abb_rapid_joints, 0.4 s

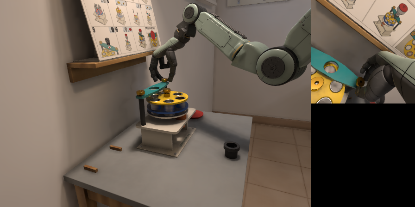R joints 43 30 93 14 -89 -19, 602 -391 223, 0 0 -100, 94 -34 0, 35, tips 19 33 149, 30 95 150, 8 79 150, -13 49 79. Torso joints 654. Camera 500 439 397, 17 -93 -32, -99 -16 -6
MoveAbsJ [42.7,30.2,93.5,13.6,-89.0,-18.7], vmax, fine, tool0;
g_MoveTo 35.0;
Set_thumb [19.4,32.7,148.9];
Set_index [30.4,95.0,150.0];
Set_middle [8.4,78.8,149.8];
Set_ring [-13.2,48.6,79.3];
Set_torso [654.1];

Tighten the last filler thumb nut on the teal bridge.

MoveAbsJ [42.4,29.9,93.8,13.3,-88.8,-18.4], vmax, fine, tool0;
g_MoveTo 29.9;
Set_thumb [19.2,33.8,148.6];
Set_index [30.4,87.7,149.8];
Set_middle [8.5,78.0,149.5];
Set_ring [-13.2,48.5,80.3];
